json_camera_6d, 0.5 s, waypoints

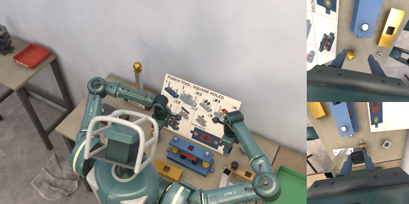R 338 209 1434, 5 67 74, 53 -65 55, 34. L 45 143 1583, 6 66 75, -52 66 -54, 65. Base. Camera 1429, -5 -66 -75
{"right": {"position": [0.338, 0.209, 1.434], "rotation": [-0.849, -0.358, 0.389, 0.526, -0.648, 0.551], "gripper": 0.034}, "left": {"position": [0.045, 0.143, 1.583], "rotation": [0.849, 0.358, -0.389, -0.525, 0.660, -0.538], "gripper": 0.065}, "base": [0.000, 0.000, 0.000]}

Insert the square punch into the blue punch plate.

{"right": {"position": [0.227, 0.169, 1.449], "rotation": [-0.854, -0.364, 0.371, 0.518, -0.657, 0.548], "gripper": 0.000}, "left": {"position": [-0.003, 0.123, 1.603], "rotation": [0.850, 0.360, -0.385, -0.524, 0.659, -0.540], "gripper": 0.065}, "base": [0.000, 0.000, 0.000]}
